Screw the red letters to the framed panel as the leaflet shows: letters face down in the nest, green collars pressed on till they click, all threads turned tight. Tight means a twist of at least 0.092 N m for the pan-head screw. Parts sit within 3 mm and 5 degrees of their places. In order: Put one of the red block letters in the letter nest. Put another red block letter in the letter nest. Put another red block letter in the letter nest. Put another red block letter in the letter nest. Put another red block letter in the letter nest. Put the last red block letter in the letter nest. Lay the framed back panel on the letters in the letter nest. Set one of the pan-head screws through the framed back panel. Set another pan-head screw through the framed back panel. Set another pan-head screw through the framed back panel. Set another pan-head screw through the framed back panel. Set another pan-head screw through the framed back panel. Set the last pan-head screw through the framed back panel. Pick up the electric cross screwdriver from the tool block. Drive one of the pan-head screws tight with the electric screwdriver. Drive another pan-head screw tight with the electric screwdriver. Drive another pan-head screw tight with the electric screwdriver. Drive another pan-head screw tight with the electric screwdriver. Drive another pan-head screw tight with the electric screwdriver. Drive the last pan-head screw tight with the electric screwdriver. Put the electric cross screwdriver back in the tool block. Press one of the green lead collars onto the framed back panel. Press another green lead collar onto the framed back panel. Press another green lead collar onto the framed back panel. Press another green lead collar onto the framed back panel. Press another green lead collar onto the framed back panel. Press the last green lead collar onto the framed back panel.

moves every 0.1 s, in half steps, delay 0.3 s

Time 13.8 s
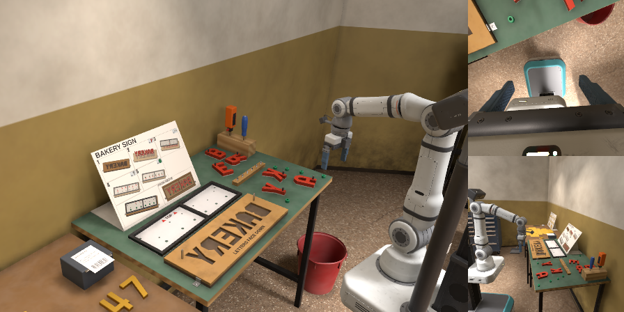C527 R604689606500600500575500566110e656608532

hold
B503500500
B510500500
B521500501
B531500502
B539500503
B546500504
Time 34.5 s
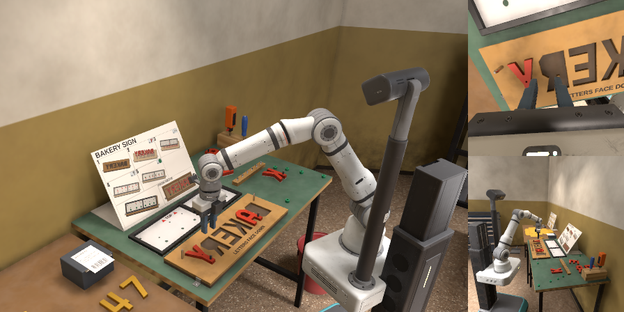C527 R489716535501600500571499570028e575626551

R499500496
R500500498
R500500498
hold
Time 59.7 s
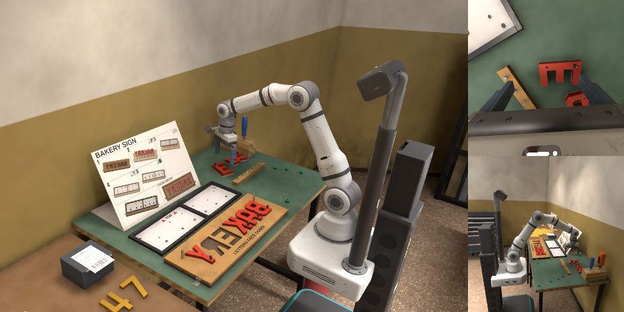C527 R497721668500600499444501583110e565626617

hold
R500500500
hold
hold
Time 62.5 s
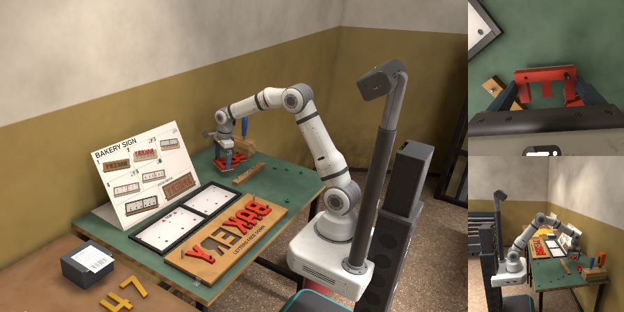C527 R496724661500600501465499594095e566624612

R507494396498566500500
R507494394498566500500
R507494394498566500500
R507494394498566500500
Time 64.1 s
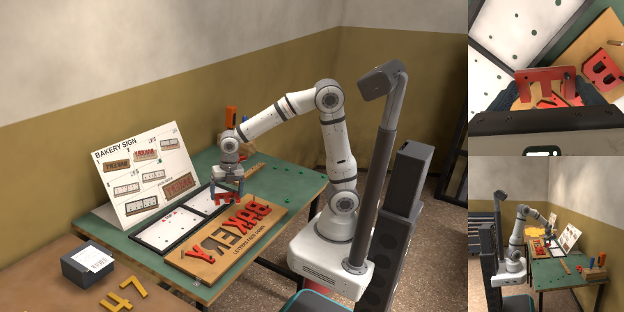C527 R503719579500600500599500514095e582612580

R506496398498564500500
R505504406498560500500
R503528434500542500500
R502550463500524500500
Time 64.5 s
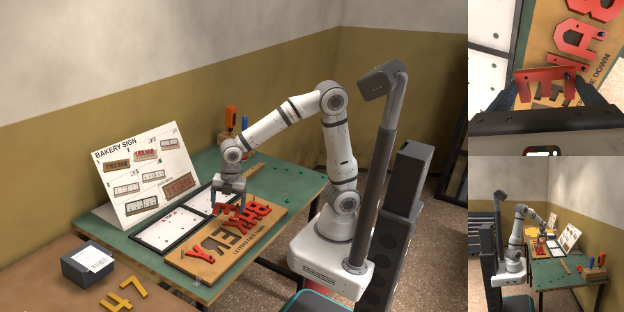C527 R504718555500600500593500464095e583612574

R499558486
R499548496498504500500
R500528500
hold
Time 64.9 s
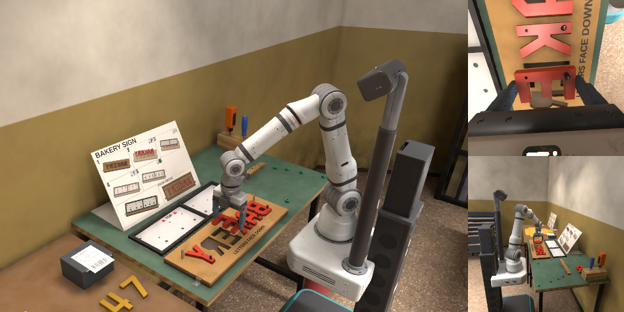C527 R505726545500600500584500445095e578614570

hold
hold
hold
hold
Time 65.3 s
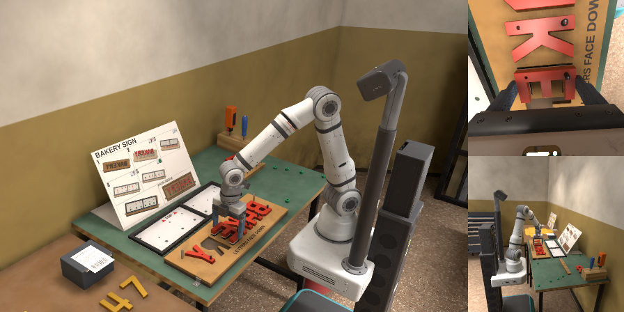C527 R505730545500600500583500445095e576614569

R500502500500500498500
R498504502
R498508502500500498500
R498510500
R500510500
R500510500
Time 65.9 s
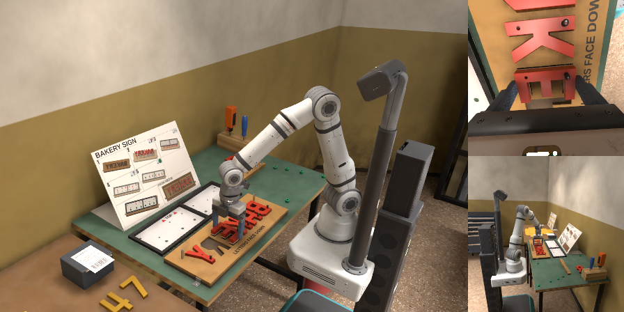C527 R505731546501600499583499445095e575615569

R500510500
R500510500
R500506500
hold
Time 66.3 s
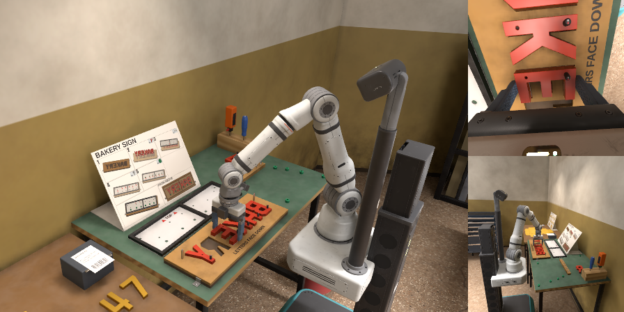C527 R505733546501600499583499445095e573615569

hold
R500502500500500498511
hold
hold
hold
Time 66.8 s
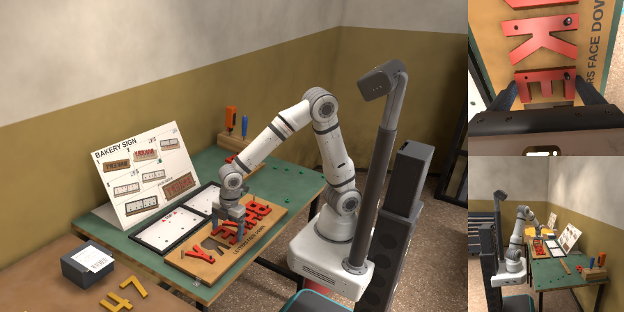C527 R505733546501600499583499445095e573616569

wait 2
R501478504
R501456512500500500468
R501440541
R502446573500502500500
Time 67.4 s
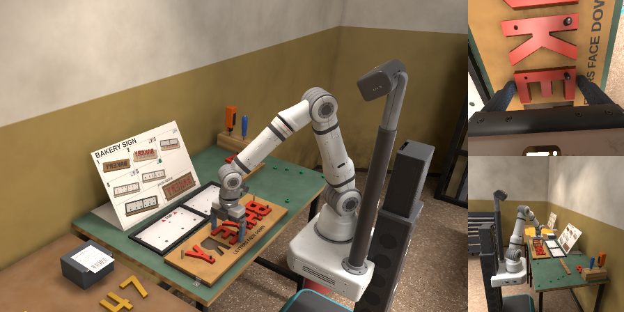C527 R505733546502600499583498445106e573615569

R502468608
R505490628502504500500
R504504636
R505506638502504502500
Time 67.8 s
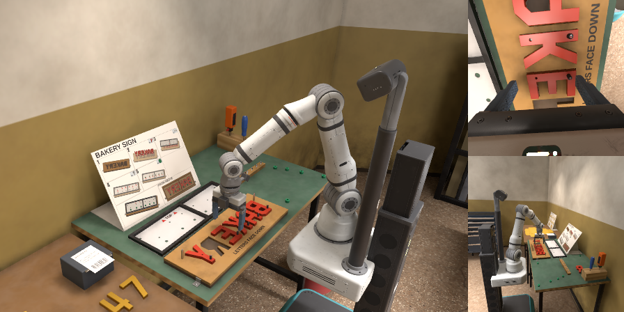C527 R505723556501600499583499444089e581612575

R505506638
R505506638
R504506636502502500500
R505506638502504500500
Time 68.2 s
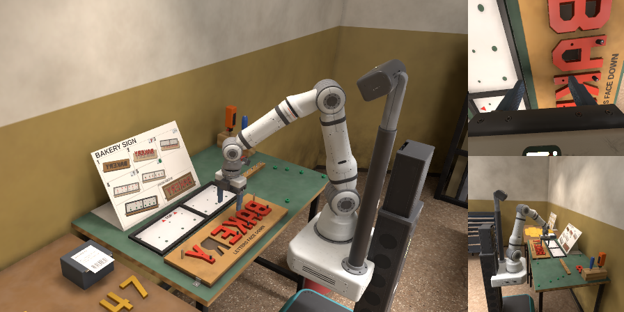C527 R506723583501600499582499442074e582612583

R505506638502504500500
R505506638
R505506638502504500500
R505506638
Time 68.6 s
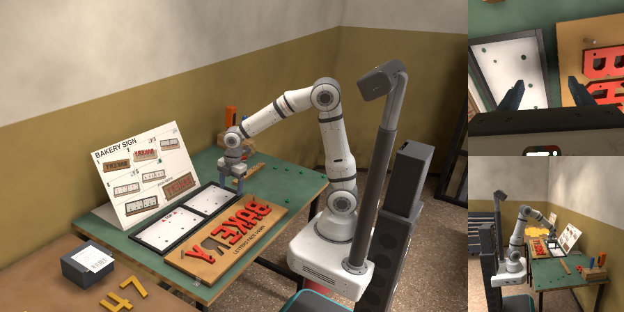C527 R506724614500600499580499440074e580613591

R503506639
R503506639502502500500
R503506639502504500500
R503506639502504502500
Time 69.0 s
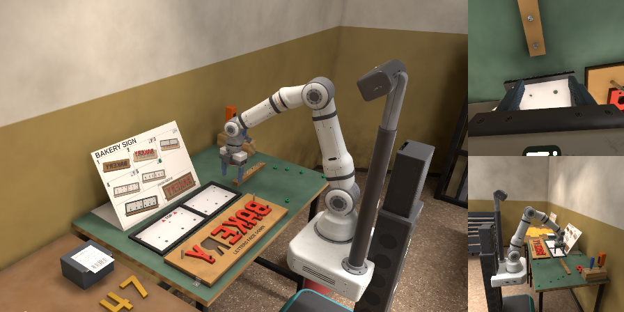C527 R507725638500600499579499439074e575616602

R504506636500504502500
R504504636
R504504626502502500500
R503504610502502500500
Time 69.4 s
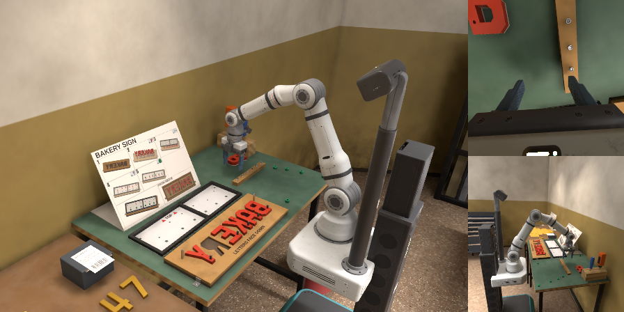C527 R508726666500600499578500437074e570623616

R502504582
R501504557502502500500
R500502529
hold
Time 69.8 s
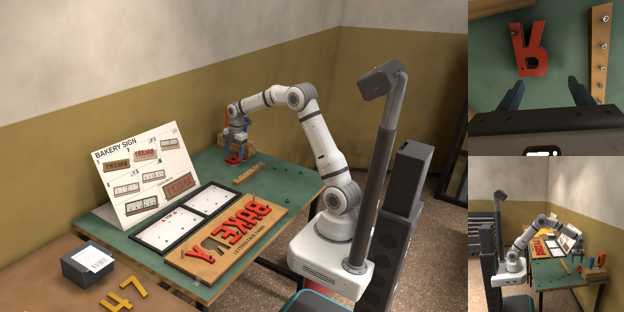C527 R508727690500600499577499436074e567631629

hold
hold
R502518500500502502500
R503538497
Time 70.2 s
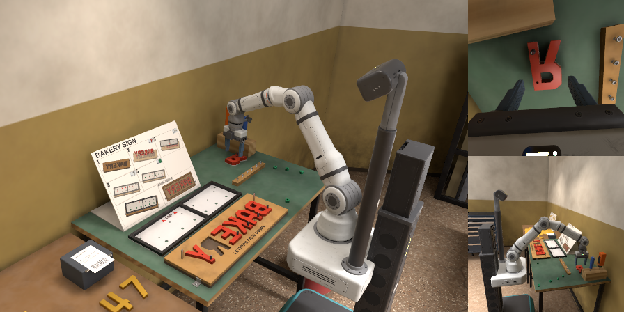C527 R509727695500600500576500435074e566633631

R503548497
R500540500
R500524500
hold
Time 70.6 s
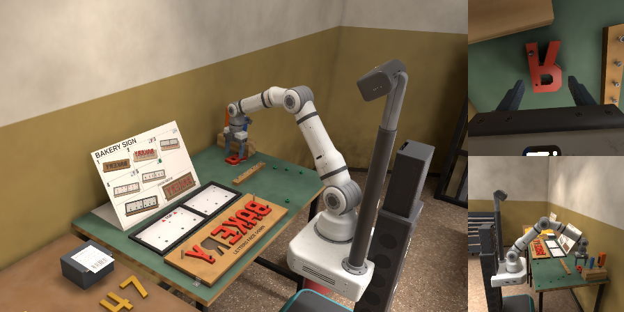C527 R509733695499600500576500435074e565634632

hold
R500498500500500500473
hold
hold
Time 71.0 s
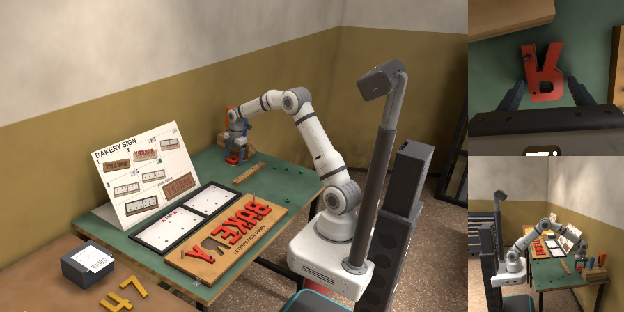C527 R509737695499600500576500435074e565635633

hold
hold
hold
hold
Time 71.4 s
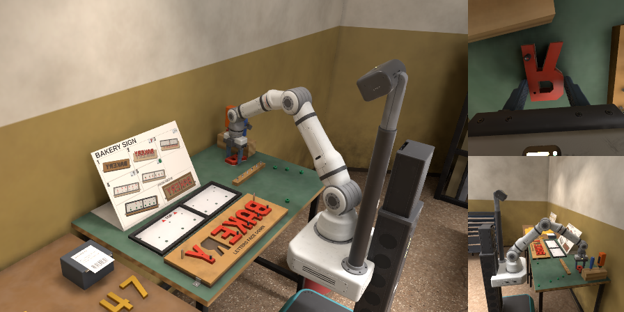C527 R509736695499600500576500435058e565635633

hold
R500476498
R499452494500496500500
R497434476500478500500
R496438454500460500500
R492458436500446500500
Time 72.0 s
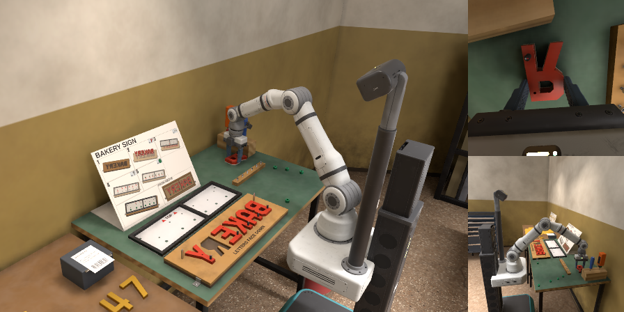C527 R509732694499600500576500435057e566634631

R491480426500438500500
R491494424500434498500
R490496422500434500500
R492496422500434500500
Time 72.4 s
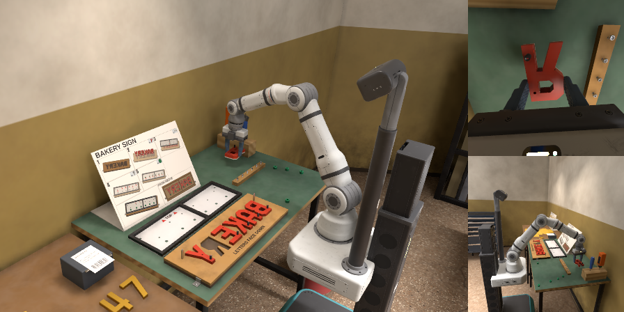C527 R507724681499600500596501470057e569627623

R492496422500434500500
R490496422500434498500
R490494422498434498500
R491494424498434500500
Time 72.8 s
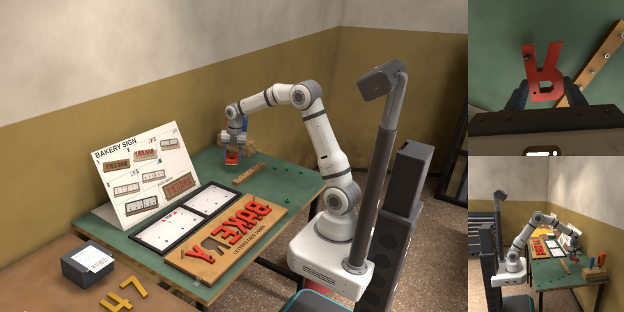C527 R506723665500600500599500516057e571622614

R491496424500436500500
R490496422500436500500
R490496422500434500500
R493494424500434500500
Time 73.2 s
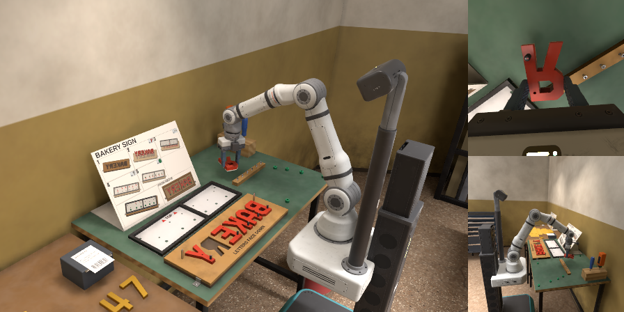C527 R504722650500600500581500558057e572619607

R491494424500434500500
R490496422500434500500
R490496422498434500500
R490496422498434500500
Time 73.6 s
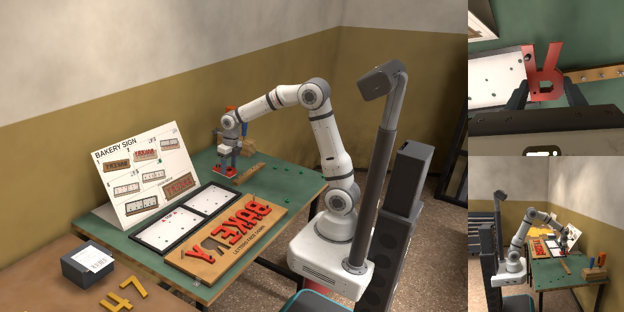C527 R502721636500600500551500586057e575616599

R491494424500436500500
R491496424500436500500
R493494424500434500500
R490496422500434500500
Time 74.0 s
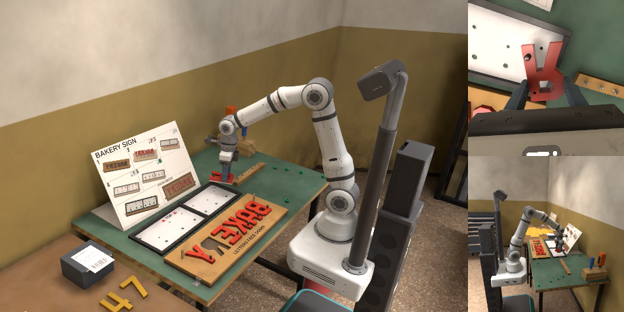C527 R500720621500600500508500600057e576614593

R490496422500434500500
R490496422498434500500
R491496424498434500500
R491496424500436500500
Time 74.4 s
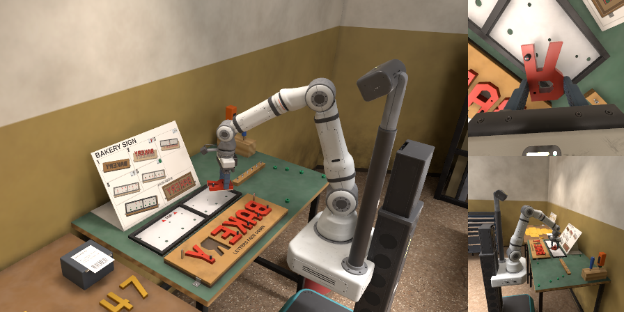C527 R499720605500600500462500593057e577613588

R491496424500436500500
R491494424500434500500
R491494424498434498500
R490496422500434498500
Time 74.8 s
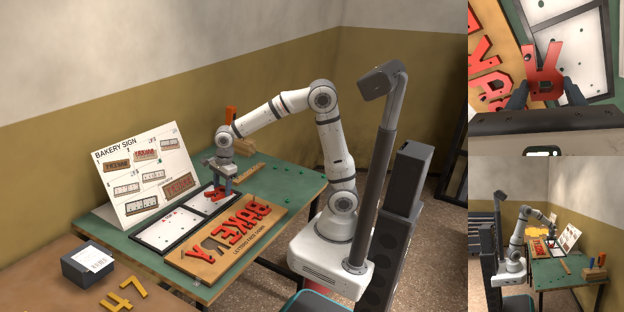C527 R497719590500600500425500566057e578613584

R490496422500434500500
R490496422498434500500
R493494424498436500500
R491496424498436500500
